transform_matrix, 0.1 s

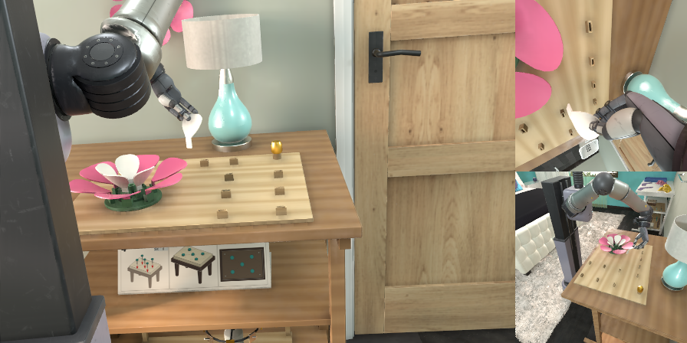R 518 -224 949, -56 -63 -53, 76 -13 -64, 0, tips 13 34 104, 18 46 105, 3 46 105, -10 41 102. Base. Camera -649 -340 1237, 94 -3 -35, -6 -100 -7
matrix: -0.336 0.757 -0.561 0.518 0.762 -0.132 -0.634 -0.224 -0.554 -0.641 -0.532 0.949; gripper: 0.000; thumb: 0.013 0.034 0.104; index: 0.018 0.046 0.105; middle: 0.003 0.046 0.105; ring: -0.010 0.041 0.102
base: 0.000 0.000 0.000

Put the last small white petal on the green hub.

matrix: -0.172 0.715 -0.677 0.474 0.814 -0.284 -0.507 -0.180 -0.555 -0.638 -0.533 0.949; thumb: 0.014 0.042 0.102; index: 0.017 0.042 0.104; middle: 0.003 0.043 0.104
